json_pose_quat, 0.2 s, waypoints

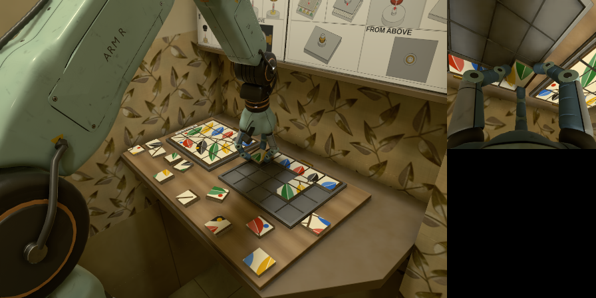R 557 45 851, 13 6 -99, 33 94 10, 44, tips 0 -28 145, 28 15 146, -27 15 146. Base. Camera -68 -288 1294, 70 50 -51, 54 -84 -9
{"arm": {"position": [0.557, 0.045, 0.851], "rotation": [0.057, 0.169, 0.983, 0.042], "gripper": 0.044, "thumb": [0.000, -0.028, 0.145], "index": [0.028, 0.015, 0.146], "middle": [-0.027, 0.015, 0.146]}, "base": [0.000, 0.000, 0.000]}

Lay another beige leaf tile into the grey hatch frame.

{"arm": {"position": [0.555, 0.043, 0.846], "gripper": 0.030, "thumb": [0.000, -0.020, 0.142], "index": [0.012, 0.008, 0.140], "middle": [-0.011, 0.008, 0.140]}}
